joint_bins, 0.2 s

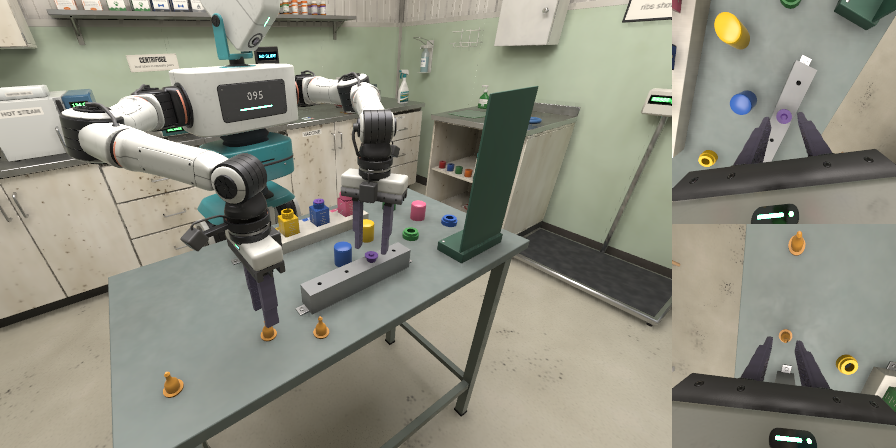R joints 92 34 -102 64 -84 81 -56, 587 -268 67, 0 0 -100, -100 8 0, 42. L joints 94 -6 -105 35 -74 83 -25, 600 2 96, 1 -3 -100, 91 42 0, 50. Torso joints 378. Base. Camera 1004 -437 485, -67 56 -49, 65 76 -3

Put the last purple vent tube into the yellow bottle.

128 128 128 128 128 128 128 84 124 129 127 130 127 124 129 100 128 128 128 128
